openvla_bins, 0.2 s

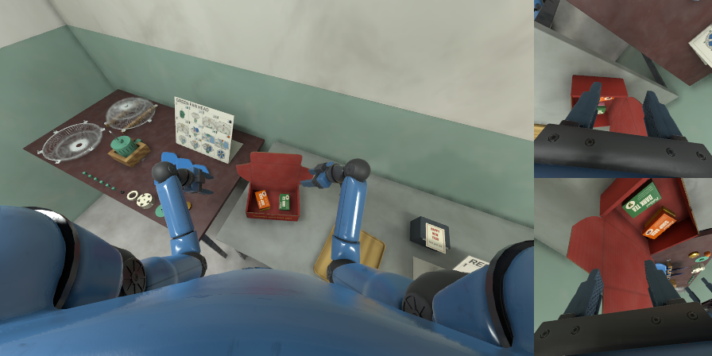R 175 -1 752, -48 10 87, -58 71 -40, 60. L -258 31 798, 38 22 90, -8 -96 27, 60. Base. Camera 889, 0 -54 -84

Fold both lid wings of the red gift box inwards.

144 115 133 129 111 105 162 159 101 129 120 150 118 163 128 128 128
